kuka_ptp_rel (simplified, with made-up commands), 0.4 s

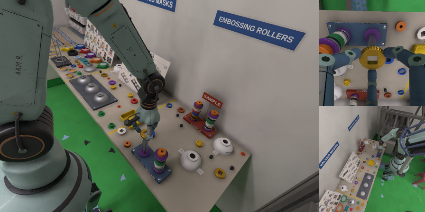R joints 15 7 134 3 32 -79, 314 -88 168, 1 -1 -100, 48 88 0, 44, tips 0 -30 146, 27 15 146, -25 15 146. Torso joints 288. Base. Camera 24 -400 678, 57 51 -65, 73 -67 11

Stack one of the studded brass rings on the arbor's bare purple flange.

PTP_REL {A1 0.17, A2 1.70, A3 0.74, A4 0.25, A5 -2.43, A6 -0.45}
GRIP(29.3)
